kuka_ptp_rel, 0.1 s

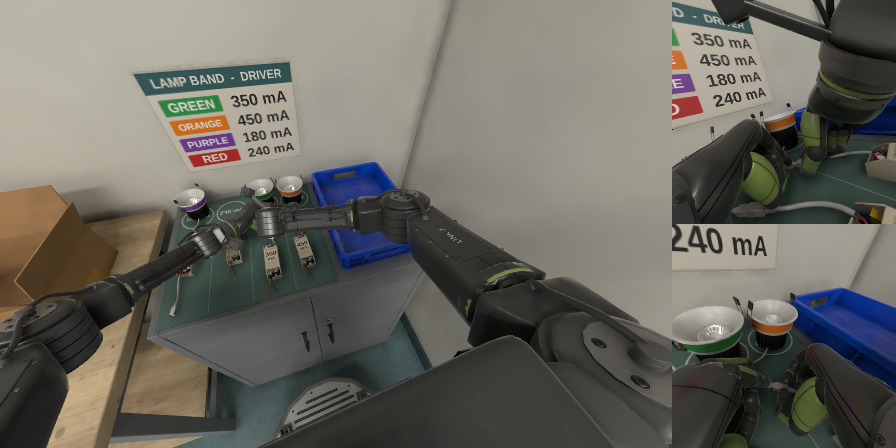R joints 70 10 -93 74 26 -84 141, 615 -37 902, 41 24 -88, 53 -85 2, 1, tips 16 35 106, 19 55 108, 6 46 62, -10 43 56, -22 42 51. L joints 64 23 -94 57 22 21 71, 630 -11 916, 21 -69 -70, -67 42 -61, 0, tips 21 -44 80, 17 -50 125, 6 -43 75, -10 -40 66, -22 -39 60. Torso joints 479. Base. Head -20 48. Camera 92 -27 1446, 63 -22 -74, -34 -94 0

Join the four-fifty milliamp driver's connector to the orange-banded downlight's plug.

R: PTP_REL {A1 -0.19, A2 -0.26, A3 0.35, A4 -0.45, A5 -0.13, A6 0.13, A7 0.60}
R: GRIP(0.3)
